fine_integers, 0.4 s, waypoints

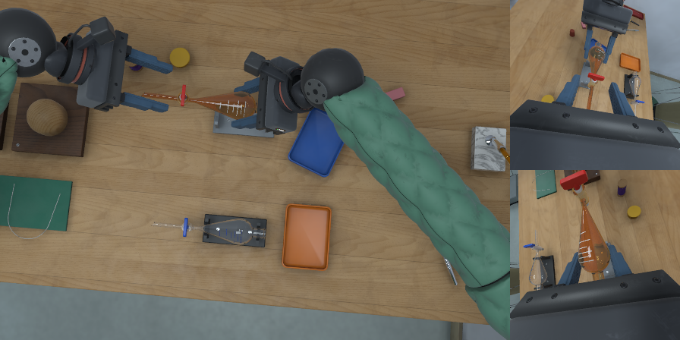R 893 180 147, -17 61 -77, 98 19 -7, 48. L 875 303 225, 10 -77 -63, -98 -19 8, 54. Camera 710 106 971, 10 3 -99, 26 -97 0
89325,18008,14722,-16304,-19256,-5115,4847,87482,30316,22539,18817,-14929,8138,5405

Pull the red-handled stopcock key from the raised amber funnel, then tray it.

89327,18010,14731,-16299,-19249,-5123,3854,87478,29502,21791,18666,-15325,8578,5405
